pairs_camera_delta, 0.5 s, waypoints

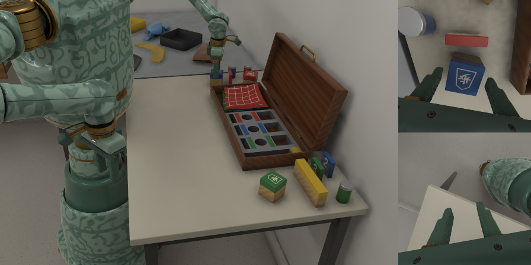R -226 97 907, -2 82 57, -75 -38 54, 40. L 77 -268 1597, -1 83 56, -13 55 -82, 73. Base. Camera 1537, 1 -83 -56

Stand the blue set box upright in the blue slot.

R: position x=+0 y=+0 z=+0 | L: position x=+0 y=+16 z=+12 rotation rx=+0.0 ry=-0.8 rz=-0.4 | base forward=+0 left=+0 turn_left=+0.0
